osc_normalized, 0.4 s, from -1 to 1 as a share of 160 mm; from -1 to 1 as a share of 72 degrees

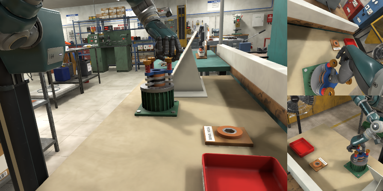R 526 -69 171, 0 0 -100, 62 -79 0, 23, tips 17 20 106, 16 73 108, 6 43 74, -10 40 66, -21 39 59. Base. Camera 484 -772 264, -6 96 -28, 100 5 -7

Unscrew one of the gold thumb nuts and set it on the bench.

[0.011, 0.032, 0.060, -0.002, -0.003, -0.466, 0.52, 0.000, 0.000, 0.000, 0.000, 0.000, 0.000, 0.000, 0.000, 0.000, 0.000, 0.000, 0.000, 0.000, 0.000, 0.000, 0.002, 0.002, 0.001]
